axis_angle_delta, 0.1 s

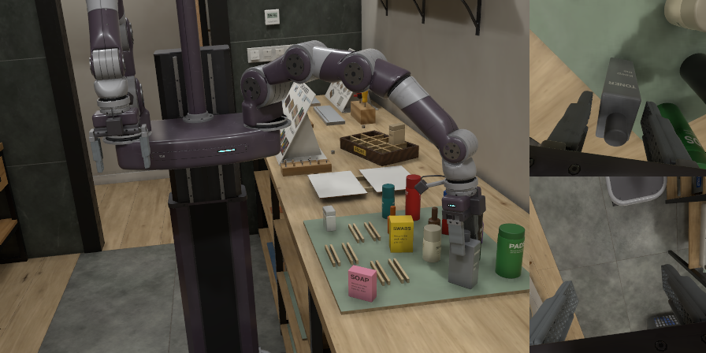R 307 -165 316, 0 0 -100, 0 100 0, 94. L 472 573 108, 9 8 -99, -66 75 0, 56. Base. Camera 1548 52 705, -94 8 -34, 10 99 -7

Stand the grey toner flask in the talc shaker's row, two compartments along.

right position: 0.0 0.0 0.0
left position: 0.1 0.0 0.0; gripper: 3.2
base: 0.0 0.0 0.0
